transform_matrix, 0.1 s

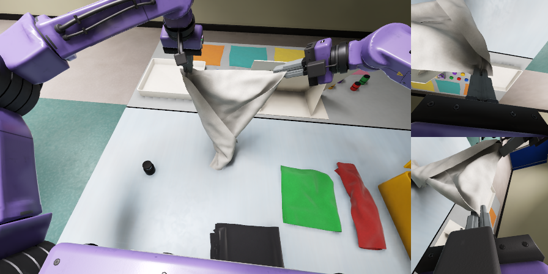R 590 -156 372, 31 79 -53, 32 43 84, 6. L 598 106 367, 31 -1 -95, 3 100 0, 3. Base. Head 6 54. Camera 122 7 684, 58 6 -81, 10 -100 0
right matrix: -0.892 0.325 0.314 0.590 0.436 0.434 0.788 -0.156 0.120 0.840 -0.529 0.372; gripper: 0.006
left matrix: -0.949 0.031 0.315 0.598 0.029 1.000 -0.013 0.106 -0.315 -0.004 -0.949 0.367; gripper: 0.003
base: 0.000 0.000 0.000
head: 0.100 0.950

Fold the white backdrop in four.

right matrix: -0.898 0.300 0.321 0.621 0.427 0.427 0.797 -0.151 0.102 0.853 -0.512 0.399; gripper: 0.000
left matrix: -0.935 0.001 0.355 0.626 0.001 1.000 0.001 0.115 -0.355 0.001 -0.935 0.397; gripper: 0.005
